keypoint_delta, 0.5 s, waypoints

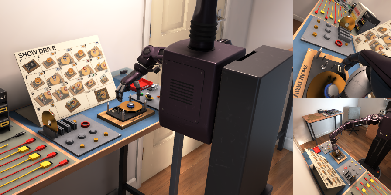R -34 676 1469, 2 99 -14, -91 -4 -40, 67, tips 13 0 105, 20 79 105, 5 81 105, -8 33 55, -17 33 50. Base. Camera 754, 2 41 91, 100 -6 0

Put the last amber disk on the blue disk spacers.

R425471412441501520526504544t500523500i500477500m500477500l500500500 B500500500
